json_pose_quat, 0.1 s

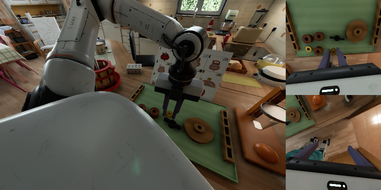R 330 -280 347, 0 0 -100, 0 -100 0, 128. L 327 209 141, 0 -1 -100, 58 -81 1, 27. Base. Head 58 44. Camera 114 69 471, 38 61 -69, 85 -53 0
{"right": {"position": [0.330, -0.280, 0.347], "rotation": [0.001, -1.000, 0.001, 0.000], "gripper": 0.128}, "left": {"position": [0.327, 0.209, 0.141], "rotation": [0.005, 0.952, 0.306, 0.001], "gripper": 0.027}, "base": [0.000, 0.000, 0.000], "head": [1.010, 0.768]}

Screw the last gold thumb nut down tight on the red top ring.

{"right": {"rotation": [0.000, -1.000, 0.001, -0.001]}, "left": {"position": [0.326, 0.245, 0.174], "rotation": [0.001, 0.924, 0.382, 0.001], "gripper": 0.015}, "head": [1.008, 0.768]}
